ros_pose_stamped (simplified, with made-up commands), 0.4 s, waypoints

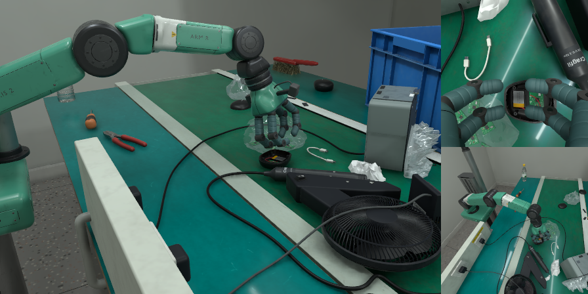R 190 747 52, 21 33 -92, 46 -86 -21, 24, tips 18 -20 131, 18 20 131, -18 20 131, -18 -20 131. Camera 918 223 420, -83 40 -39, 45 89 -4
pose: {position: {x: 0.1897, y: 0.7472, z: 0.0519}, orientation: {x: -0.955, y: -0.220, z: -0.140, w: 0.141}}
gripper: {position: 0.0241}
thumb: {thumb_x: 0.0184, thumb_y: -0.0199, thumb_z: 0.1307}
index: {index_x: 0.0184, index_y: 0.0202, index_z: 0.1307}
middle: {middle_x: -0.0184, middle_y: 0.0200, middle_z: 0.1306}
ring: {ring_x: -0.0184, ring_y: -0.0199, ring_z: 0.1305}

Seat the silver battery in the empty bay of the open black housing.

pose: {position: {x: 0.1816, y: 0.7261, z: 0.1028}, orientation: {x: -0.955, y: -0.220, z: -0.140, w: 0.141}}
gripper: {position: 0.0674}
thumb: {thumb_x: 0.0184, thumb_y: -0.0430, thumb_z: 0.1455}
index: {index_x: 0.0184, index_y: 0.0418, index_z: 0.1450}
middle: {middle_x: -0.0184, middle_y: 0.0417, middle_z: 0.1449}
ring: {ring_x: -0.0184, ring_y: -0.0415, ring_z: 0.1449}
